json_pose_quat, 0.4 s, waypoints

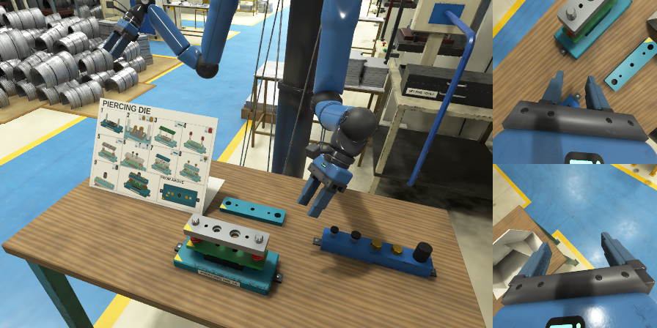R 403 -530 353, 70 -16 -69, -22 -97 0, 94. L 454 395 163, 47 -14 -87, -53 -84 -14, 42. Base. Camera 960 608 650, -63 -52 -57, -65 76 3
{"right": {"position": [0.403, -0.530, 0.353], "rotation": [0.043, 0.915, -0.105, 0.388], "gripper": 0.094}, "left": {"position": [0.454, 0.395, 0.163], "rotation": [0.000, -0.925, 0.285, -0.252], "gripper": 0.042}, "base": [0.000, 0.000, 0.000]}

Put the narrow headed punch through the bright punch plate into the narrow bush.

{"left": {"position": [0.369, 0.457, 0.117], "rotation": [-0.058, -0.916, 0.139, -0.371]}}
